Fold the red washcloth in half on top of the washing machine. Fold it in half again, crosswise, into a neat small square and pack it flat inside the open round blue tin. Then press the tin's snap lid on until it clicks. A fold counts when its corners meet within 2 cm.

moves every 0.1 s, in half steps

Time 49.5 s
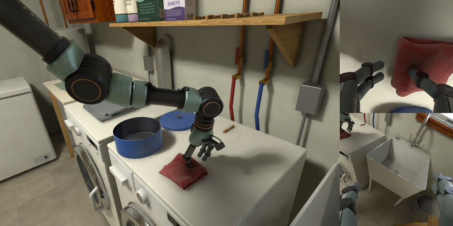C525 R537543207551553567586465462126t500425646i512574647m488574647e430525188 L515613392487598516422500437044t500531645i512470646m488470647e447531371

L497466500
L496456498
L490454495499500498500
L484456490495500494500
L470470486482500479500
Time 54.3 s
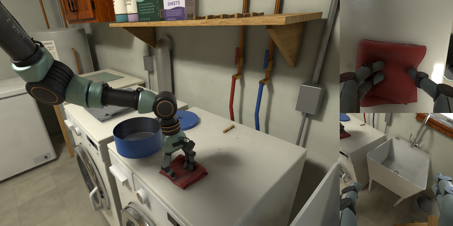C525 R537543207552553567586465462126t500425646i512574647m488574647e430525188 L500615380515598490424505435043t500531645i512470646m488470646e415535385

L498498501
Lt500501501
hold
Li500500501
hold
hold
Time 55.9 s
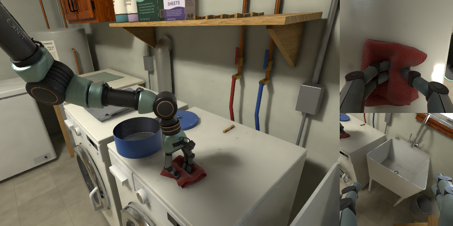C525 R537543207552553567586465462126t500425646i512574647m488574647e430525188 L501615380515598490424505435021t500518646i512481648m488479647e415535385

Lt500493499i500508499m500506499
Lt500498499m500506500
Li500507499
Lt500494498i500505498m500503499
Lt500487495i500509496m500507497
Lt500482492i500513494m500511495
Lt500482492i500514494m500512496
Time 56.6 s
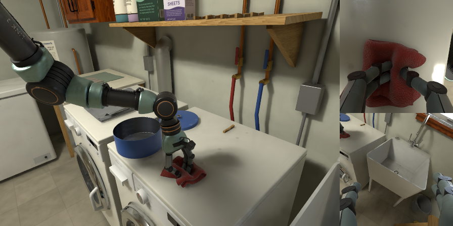C525 R537543207552553567586465462126t500425646i512574647m488574647e430525188 L501616380515598490424505435012t500514645i512485647m488483646e415535385

hold
Lt500486494
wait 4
R498494501 L494500500
R498486501e503488500 L494492500e503490497
R497480500e501480502 L496486501e505482496
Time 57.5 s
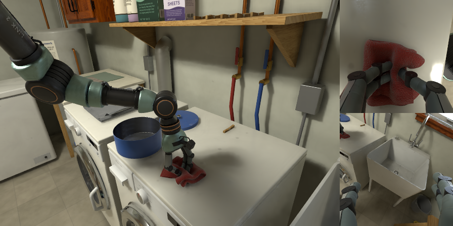C525 R537541207552553567586465462126t500425646i512574647m488574647e430524188 L500614380515598490424505435009t500511644i512486647m488484646e415534385

R497486500e501484502 L496490501e505486496
hold
hold
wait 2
L498496501
L497484503501494502500
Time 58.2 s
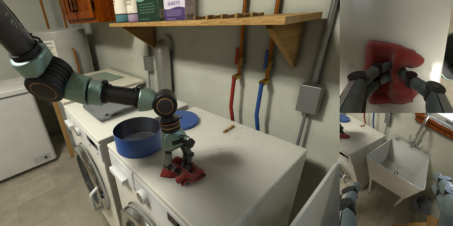C525 R537540207551553567586465462126t500425646i512574647m488574647e430522188 L500614380515598490424505435009t500511644i512486647m488484646e415533385

L494468505505484503500
L491450508508476506500
L489438509509470508500
L489432512511466507500
L489434512511464507500
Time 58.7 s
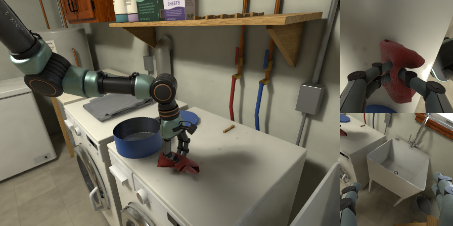C525 R537540207551553567586465462126t500425646i512574647m488574647e430522188 L498602382511599499438506422008t500511644i512486646m488484646e413530389

L488434513511464507500i500513495
L486436515509466508500
L483444520511468509500
L480450525512466508500
L473456533511466507500
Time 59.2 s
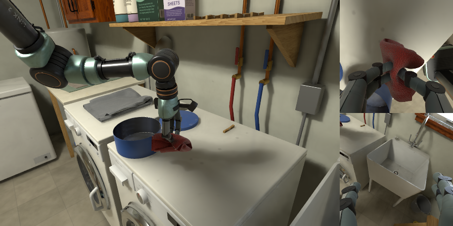C525 R537540207551553567586465462126t500425646i512574647m488574647e430522188 L495586387503599511465512407008t500511644i512487646m488484646e414526395

L467460541509466508500
L464466544509464508500
L462470545509464508500
L461470547509466508500
L462472548512466508500
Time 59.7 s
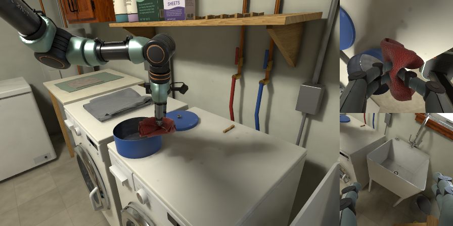C525 R537540207551553567586465462126t500425646i512574647m488574647e430522188 L484575400489597520499520402007t500510644i512487646m488484646e413514408

R497498500 L462476548512466508500
L461478549511466507500
L459484551511466507500
L458488552509466508500
L459494551509466508500
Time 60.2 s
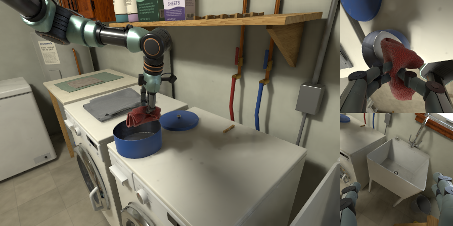C525 R537540207551553567586465462126t500425646i512574647m488574647e430522188 L475571413477594525525530408007t500510644i512487646m488485646e413498418

L458498552512464508500
L458500552512466508500
L458500552509466508500
L458500552511466507500
L458500552511468507500
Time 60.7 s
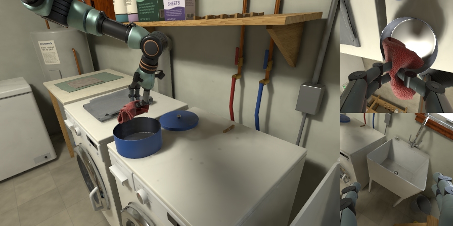C525 R537540207551553567586465462126t500425646i512574647m488574647e430522188 L462571429460589523552543426007t500510644i512487646m488485646e413486423

L461500547510470505500
L466500540508474506500
L473498531507480505500
L482498518505486503500
L489496509
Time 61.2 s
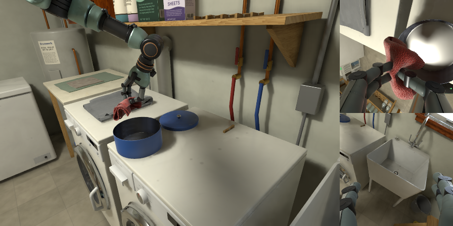C525 R537540207551553567586465462126t500425646i512574647m488574647e430522188 L455572439452585520565550442006t500510644i512487646m488485646e414482424

hold
hold
L496498498
hold
L496498498500498500500
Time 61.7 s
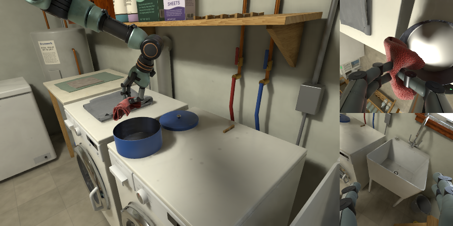C525 R537540207551553567586465462126t500425646i512574647m488574647e430522188 L454572439451585520565550443006t500510644i512487646m488485646e414482424

hold
L497504500
L497516500
L496534498
L496552495
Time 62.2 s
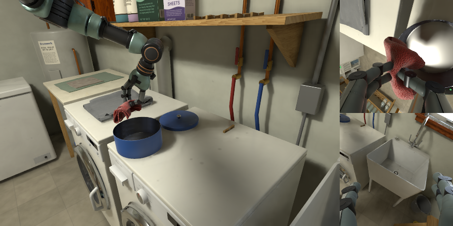C525 R537540207551553567586465462126t500425646i512574647m488574647e430522188 L454576439451585519565550443006t500510644i512487646m488485646e412491422

L496560495502500499500
L497564497
L502560493500500497500
L507558486496498493500
L513548481491500487500
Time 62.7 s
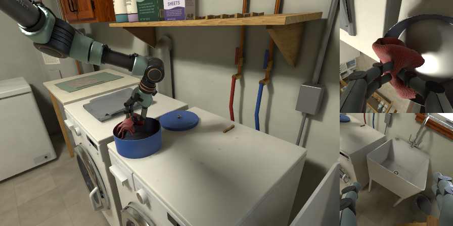C525 R537540207551554567586465462126t500425646i512574647m488574647e430522188 L455592438452586518566549443006t500510644i512488646m488485646e412510411

L522540473485500479500
L523534472481500477500
L518538474478500474500
L514542480479500473500t500487494
L510538487483500477500m500509497
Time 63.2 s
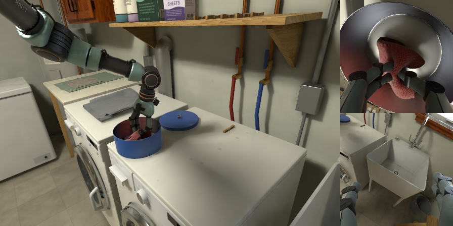C525 R537540207551553567586465462126t500425646i512574647m488574647e430522188 L461605430472596501574522437006t500510644i512488646m488486645e410511410

L505532490484500482500i500512496
L502524493488500486500
L502512496494500492500
L500504497
L499500498500500497500
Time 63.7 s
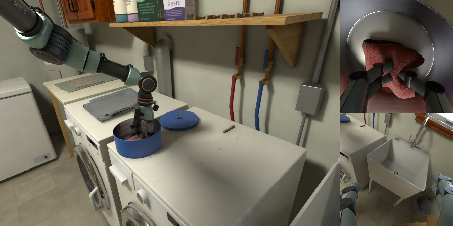C525 R537540207551553567586465462126t500425646i512574647m488574647e430522188 L463611429482598493575509435006t500511645i512489646m488487645e410513409

hold
hold
hold
Lt500488494i500509496m500506497
Lt500499498i500500499m500499500
Lt500512500i500489500m500490501
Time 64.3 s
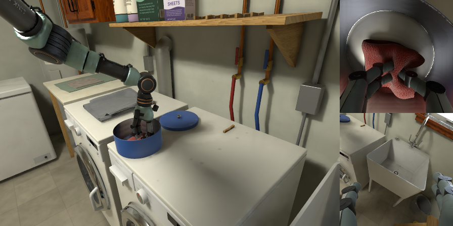C525 R537540207551553567586465462126t500425646i512574647m488574647e430522188 L463611429483598493576509435009t500512644i512487646m488485645e409512409

Lt500516501i500486501m500488502
Lt500516501i500486501m500488501
Lt500509501i500492501m500493501
Lt500502500i500497500m500498500
hold
Li500501500
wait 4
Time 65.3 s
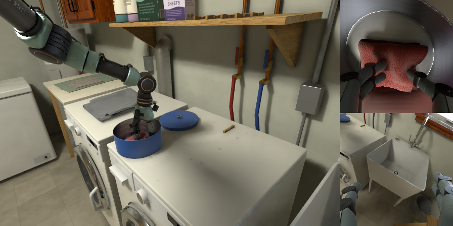C525 R537540207551553567586465462126t500425646i512574647m488574647e430522188 L463611429483598493576509435036t500527645i512474647m488474647e409512409

hold
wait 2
L496486501
L494468505
L492450509498502501500
L489432512498506501500
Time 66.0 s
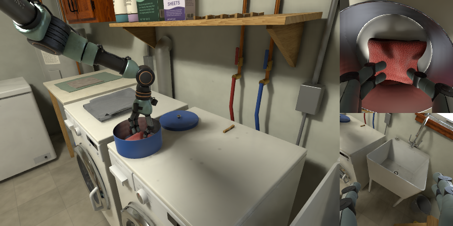C525 R537540207551553567586465462126t500425646i512574647m488574647e430522188 L462605430482598493575509435036t500527645i512474647m488474647e407506414

L491436508500522503500
L493458504501546507500
L496474501501560510500
L498476501501562510500
L497478503501562510500
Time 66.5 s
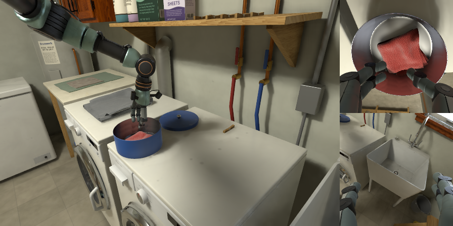C525 R537540207551554567586465462126t500425646i512574647m488574647e430522188 L461594432475597504535513407036t500527645i512474647m488474647e408497419

L494478502501564510500
L493478501501564510500
L494476500501564510500
L494478500501560510500
L496482501502552509500
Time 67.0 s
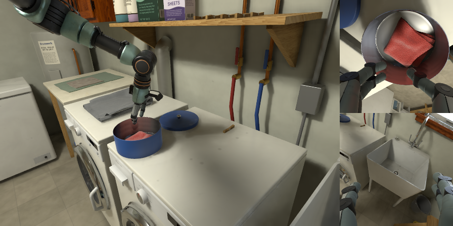C525 R537540207551553567586465462126t500425646i512574647m488574647e430522188 L460588433473594521476515404036t500527645i512474647m488474647e408492421

L496484501501542507500
L496488501501530504500
L497492500500518503500
hold
hold
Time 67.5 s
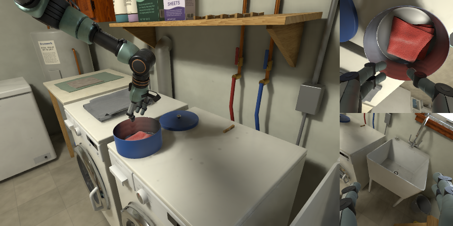C525 R537540207551553567586465462126t500425646i512574647m488574647e430522188 L460586433475593527457514411036t500527645i512474647m488474647e408488423

hold
hold
L496498498
hold
L496496498
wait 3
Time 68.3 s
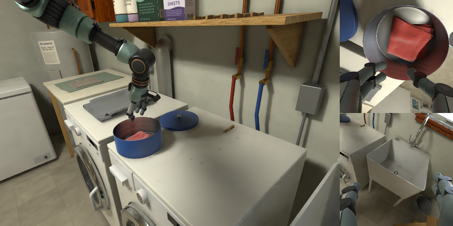C525 R537540207551553567586465462126t500425646i512574647m488574647e430522188 L460586433475593526457514411036t500527645i512474647m488474647e408488423

L511498504497506497500
L528498508495512494500
L544496515492516491500
L554496520491518489500
L543498516494516492500
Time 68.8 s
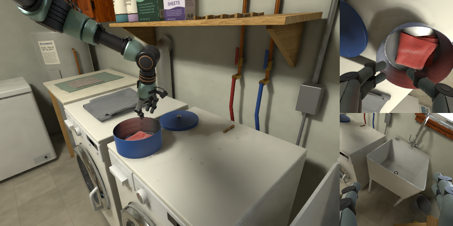C525 R537540207551554567586465462126t500425646i512574647m488574647e430522188 L471586437484596523447511416036t500527645i512474647m488474647e409491422

L529498509496510495500
L511498504497504497500
hold
hold
hold
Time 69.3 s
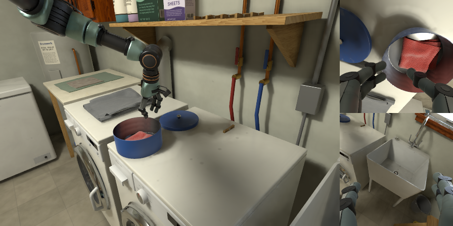C525 R537540207552553567586465462126t500425646i512574647m488574647e430522188 L473586438486597522444511418036t500527645i512474647m488474647e410494421

Li500499500
Lt500507503i500493502m500493502
Lt500518505i500478504m500479504
Lt500537503i500464502m500462502
Lt500540498i500464499m500461499
Li500473496m500473496
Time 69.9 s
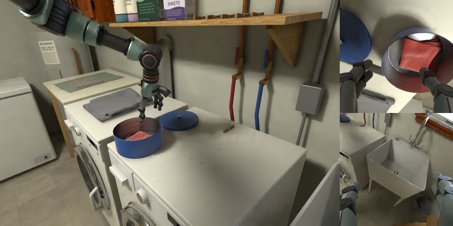C525 R537540207551553567586465462126t500425646i512574647m488574647e430522188 L473586438486597522444511418101t500560650i512442650m488441650e410494421

Lt500515495i500484496m500485496
Lt500506498m500494498
hold
hold
L509490513503510500500t500495500i500504500m500504500
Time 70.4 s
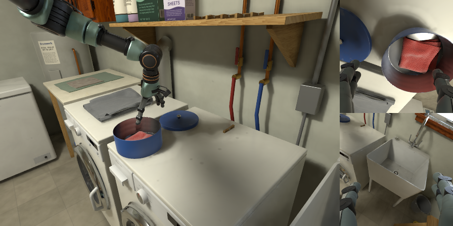C525 R537540207551553567586465462126t500425646i512574647m488574647e430522188 L473586438486597522444511418126t500575646i512427647m488426647e410494421

L520480530503520500500t500488500i500512500m500512500
L532472546503528500500i500512500
L541468560506536500500t500490499i500511499m500510499
L545464564507542502500t500493499i500511499m500510499
L546462566506542500500t500494500i500512500m500511500
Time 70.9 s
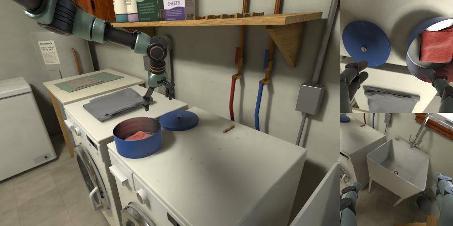C525 R537540207551553567586465462126t500425646i512574647m488574647e430522188 L483579451493596529423513438101t500560645i512443646m488442647e415494420

L545464564506542500500t500494500i500513500m500512500
L543464566507542502500t500494500i500513495m500513498
L545464564506542500500t500492500i500512491m500512494
L545464564507540499500t500492500i500514485m500513488
L538468557507536499500t500491499i500512488m500512486
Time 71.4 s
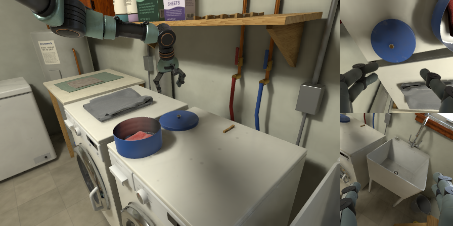C525 R537540207552553567586465462126t500425646i512574647m488574647e430522188 L496570470504594534405514472071t500551646i512464638m488461641e423496418

L534472550506534500500t500491495i500511493m500511490
L524478537506526500500t500490491i500509498m500510495
L515484524503516500500t500490488i500505500m500508499
L506490510503508500500t500488488i500504499
Lt500490492i500502500
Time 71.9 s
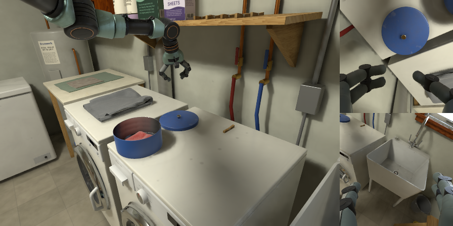C525 R537540207551554567586465462126t500425646i512574647m488574647e430522188 L503566480511593535401514492041t500534633i512476631m488476631e431497415

L496496498t500492496i500501500
Lt500494499
Lt500506503i500501499m500501499
Lt500497501i500500499
R499502498 L497500497t500497500i500499500
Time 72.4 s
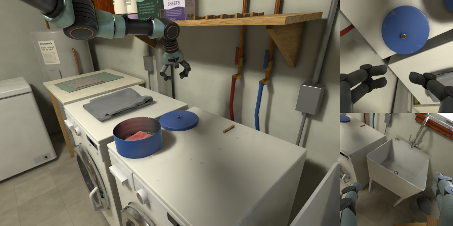C525 R537540207551554567586465462126t500425646i512574647m488574647e430522188 L503565480511593535401514493035t500530631i512478630m488477630e431497415

R499510498e504510502 L497508497i500499500e503514497
R496520498e503524500 L496520498i500500501e502526499
R496532498e503536500 L496532498m500499500e502538499
R499542498e503540503 L499542498e505544496
R499550498e504542505 L499548498e508548494
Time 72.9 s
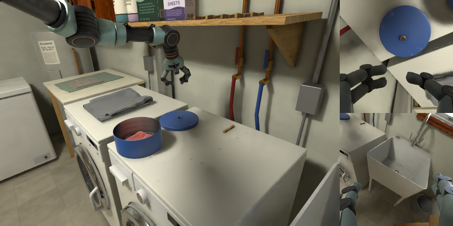C525 R537548207551554567586465462126t500425646i512574647m488574647e430529188 L503573480511593535401514493030t500524630i512477631m488477630e431504415

R499548498e503542503 L497546497e506546495
R497540500e501540502 L497538497e503542497
R496534498e503538500 L496534498e502540499
R496536498e503540500 L497534500e503540500
R496538498e503540500 L497534500e504540499
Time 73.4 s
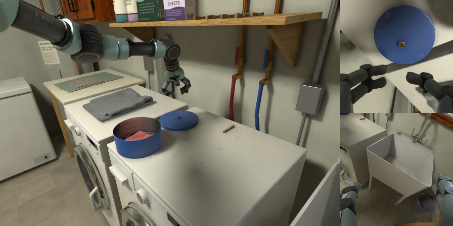C525 R537560207552553567586465462126t500425646i512574647m488574647e430540188 L503585480511593535401514493030t500524630i512477631m488477630e432516415

R497540500e504540502 L497538497e503542497
R499538498e504540502 L497538497e503542497
R499538498e504540502 L497538497e502542499
R497538497e503540500 L497536500e503542497
R496538498e503540500 L497536500e503542500
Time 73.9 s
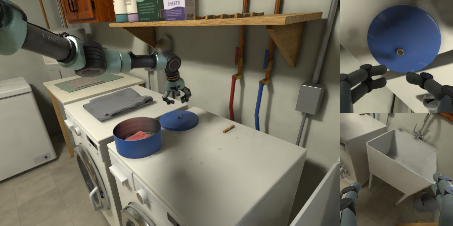C525 R537571207551553567586465462126t500425646i512574647m488574647e430552188 L503597480511593535401514493030t500524630i512477631m488477630e432527415

R496540498e503540500 L497538497e503542497
R497538500e504540502 L497536497e502542499
R499532498e504538502 L497532497e501538502
R499524498e504536499 L497522500e498534504
R499510498e504520499 L497508500
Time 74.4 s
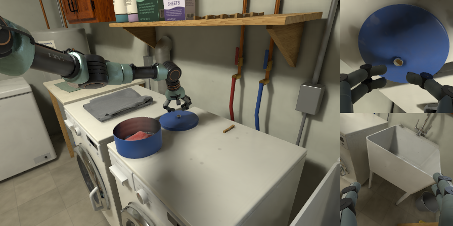C525 R537581207551553567586465462126t500425646i512574647m488574647e430562188 L503606480511593536401514493030t500524630i512477631m488477630e431538415

hold
hold
hold
hold
L497502497
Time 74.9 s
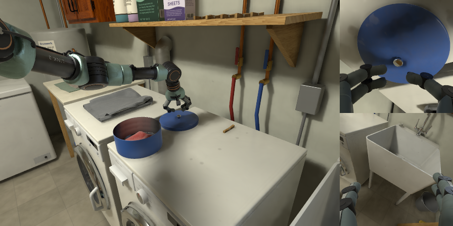C525 R537581207552553567586465462126t500425646i512574647m488574647e431563188 L503607480511593535401514493030t500524630i512477631m488477630e431538415

L500512497
L502522499
L502530499
L499532498
L497522497
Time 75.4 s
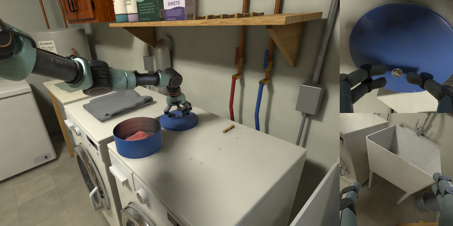C525 R537581207551554567586465462126t500425646i512574647m488574647e431563188 L504614480511593535401514493030t500524630i512477631m488477630e435541412

R496498498 L499512498
L497504500
hold
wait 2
L497498497
L496502498
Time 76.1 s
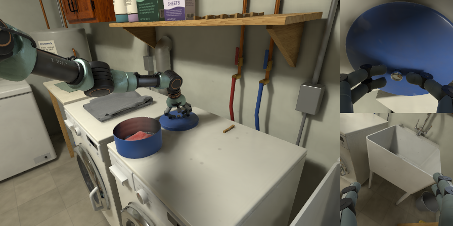C525 R537581207551554567586465462126t500425646i512574647m488574647e430563188 L504615480511593535401514493030t500524630i512477631m488477630e436542411

L496506498
L499506498
L499506498
L497496497
hold
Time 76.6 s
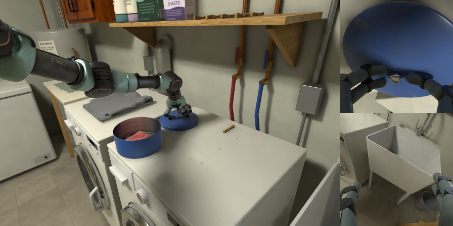C525 R537581207552553567586465462126t500425646i512574647m488574647e430563188 L503616480511593535401514493030t500524629i512477631m488477630e437543411

hold
hold
hold
hold
Lt500495500i500505500m500505501
hold
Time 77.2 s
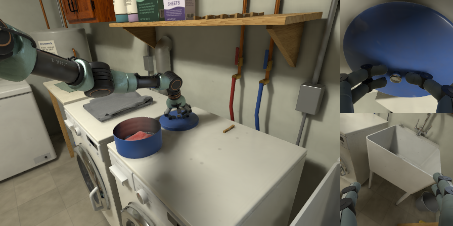C525 R537581207551553567586465462126t500425646i512574647m488574647e430563188 L504616480511593535401514493026t500522630i512479631m488479631e436543411

Li500505500m500505500
Lt500497500i500505500m500506500
Li500505500m500506500
Lt500497500i500505500m500505500
Lt500497500i500505500m500506500
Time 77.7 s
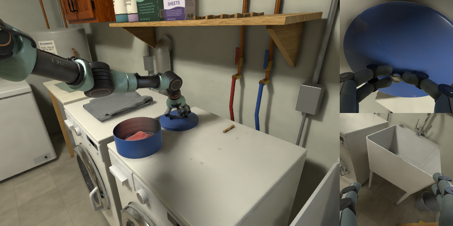C525 R537581207551553567586465462126t500425646i512574647m488574647e430563188 L504616480511593535401514493014t500518630i512486631m488486631e436543411

L499498498t500496500i500505500m500500499
Lt500501499i500505499
Li500505500
L499500498i500505500
Lt500499500i500502500
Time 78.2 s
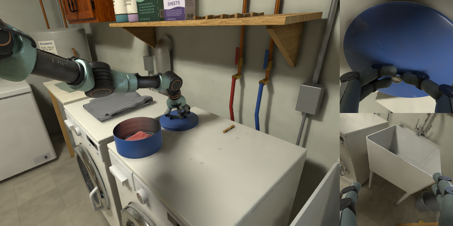C525 R537581207551554567586465462126t500425646i512574647m488574647e430563188 L504617480511593535401514493012t500518629i512493631m488485630e437543411

L496500498t500496499i500501499m500502499
Lt500493497i500502498m500504498
Lt500491496i500504497m500506497
Lt500494497i500503498m500505498
Lt500496498i500502499m500506498
L499498498i500501500
hold
L499500498t500496498
hold
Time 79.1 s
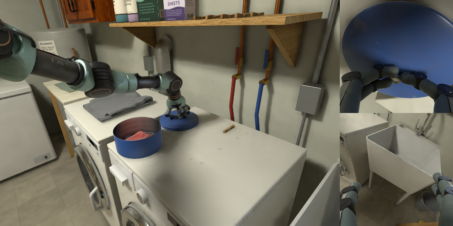C525 R537581207552553567586465462126t500425646i512574647m488574647e430563188 L504617480511593536401514493007t500515629i512495629m488485630e437543411

Lt500495498
hold
Lm500507497
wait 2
R497496500 L497498497t500494497i500501500m500508497
R497490500e503490500 L497490497e502492499
R499478498e503478500 L497478500t500493497i500502500m500509497e504478499
R499464498e504464502 L497462500t500494498m500508497e504466499
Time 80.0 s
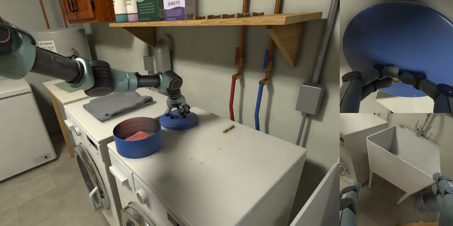C525 R537580207551554567586465462126t500425646i512574647m488574647e430561188 L504616480511593535401514493007t500514629i512495629m488485630e437541411

R496454498e503458500 L496450498t500495498i500501500e498458501
R496444498e504454499 L496440498m500509495e495454504
R496450498e503456500 L496444498t500494497e500456503
R497458497e504458502 L496454498i500501500m500510495e504458499
R497458497e503458500 L499454498t500493496i500502499m500510494e504458499
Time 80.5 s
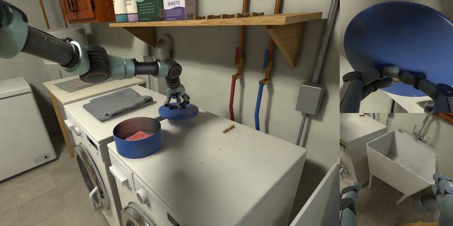C525 R537566207551554567586465462126t500425646i512574647m488574647e430549187 L503602480511593535401514493006t500514629i512496630m488485631e436529411

R499458498e504458502 L499456498e504460499
R497458500e503458503 L497456497t500492496m500511494e503460497
R496456498e503458503 L496456498i500502500e502460499
R496458498e503458500 L496454498e502460499
R497458497e504458502 L496456498e503460497
